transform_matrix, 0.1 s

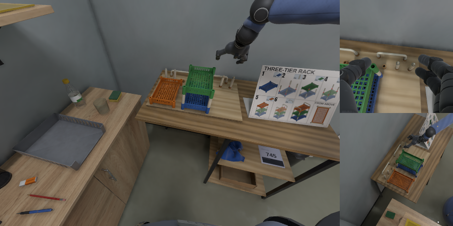R 919 -400 258, 67 -17 -72, -24 -97 0, 97, tips 0 -65 177, 15 55 178, -15 53 178. Base. Camera 137 -12 628, 69 -3 -72, -5 -100 -1
matrix: 0.698 -0.241 0.674 0.919 -0.171 -0.970 -0.171 -0.400 0.695 0.004 -0.719 0.258; gripper: 0.097; thumb: 0.000 -0.065 0.177; index: 0.015 0.055 0.178; middle: -0.015 0.053 0.178
base: 0.000 0.000 0.000

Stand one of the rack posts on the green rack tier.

matrix: 0.681 -0.233 0.694 0.932 -0.166 -0.972 -0.164 -0.435 0.713 -0.003 -0.701 0.252; gripper: 0.078; thumb: 0.000 -0.056 0.177; index: 0.015 0.044 0.178; middle: -0.015 0.041 0.178
